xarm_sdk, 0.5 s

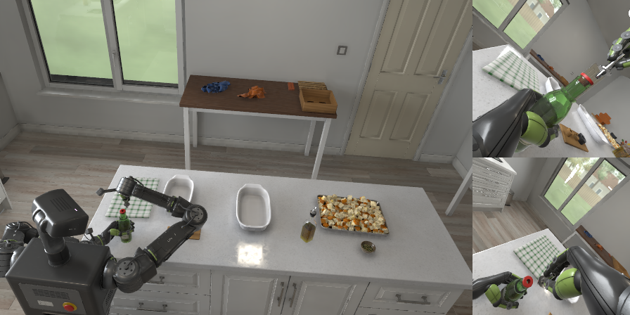R 442 -64 251, 11 4 -99, 91 39 11, 0, tips 15 38 124, 23 54 126, 5 53 125, -10 43 56, -22 42 51. L 433 -70 76, 26 -96 -8, -97 -26 -2, 16, tips 15 -33 122, 21 -70 124, 5 -60 124, -13 -65 120, -27 -81 109. Base. Camera -673 -597 1367, 81 4 -59, 9 -99 6
right.set_servo_cartesian([442.4, -63.7, 250.7, 173.4, 0.2, 113.0])
right.set_gripper_position(1)
right.move_thumb(15.1, 38.3, 123.9)
right.move_index(23.5, 54.0, 125.5)
right.move_middle(5.4, 52.9, 125.1)
right.move_ring(-10.2, 42.9, 55.7)
right.move_little(-21.8, 41.5, 50.7)
left.set_servo_cartesian([433.4, -70.4, 76.3, -166.6, -85.1, -88.3])
left.set_gripper_position(146)
left.move_thumb(15.2, -33.3, 122.4)
left.move_index(20.5, -69.6, 123.6)
left.move_middle(4.9, -60.0, 124.3)
left.move_ring(-12.7, -65.0, 120.2)
left.move_little(-27.2, -81.0, 108.7)
base.move(0.0, 0.0, 0.0)

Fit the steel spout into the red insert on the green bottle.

right.set_servo_cartesian([436.2, -55.7, 247.8, 171.8, 1.2, 113.0])
right.set_gripper_position(0)
right.move_thumb(15.9, 53.1, 118.7)
right.move_index(21.1, 44.0, 121.5)
right.move_middle(5.3, 46.8, 122.1)
right.move_ring(-10.4, 43.2, 55.2)
right.move_little(-21.5, 41.5, 50.7)
left.set_servo_cartesian([433.5, -70.1, 75.3, -170.0, -85.0, -84.9])
left.set_gripper_position(17)
left.move_thumb(15.4, -56.2, 114.5)
left.move_index(20.2, -61.2, 122.2)
left.move_middle(4.5, -53.5, 121.9)
left.move_ring(-12.5, -60.2, 118.7)
left.move_little(-26.6, -80.8, 108.9)
base.move(0.1, -0.1, 0.0)
